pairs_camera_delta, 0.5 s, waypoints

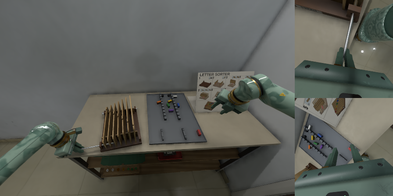R 374 59 542, 0 47 89, 77 57 -30, 40. L -361 283 559, 25 68 69, 20 66 -73, 7. Base. Head 0 42. Camera 1399, 0 -74 -67

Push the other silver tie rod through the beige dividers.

R: position x=+0 y=+0 z=+0 | L: position x=+51 y=-8 z=+7 rotation rx=+0.4 ry=+0.2 rz=-0.3 grip=-7 | base forward=+0 left=+0 turn_left=+0.0 | head pan=+0.0 tilt=+0.1
